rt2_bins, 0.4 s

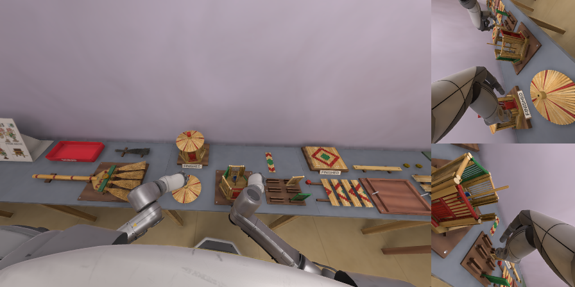R 439 -176 167, 14 -61 -78, 99 14 7, 6, tips 16 34 134, 17 67 136, 7 47 80, -11 44 71. L 420 240 185, 61 27 -74, -40 92 -1, 25, tips 14 -22 134, 16 -80 135, 7 -47 80, -11 -43 71. Base. Camera 128 11 856, 62 9 -78, 14 -99 0

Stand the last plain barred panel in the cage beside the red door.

0 152 59 123 117 132 133 240 128 128 128 128 128 128 128 128 128 128 128 128 128 128 128 128 128 128 194 128 128 128 128 128 128 128 128 128 128 128 128 128 128 128
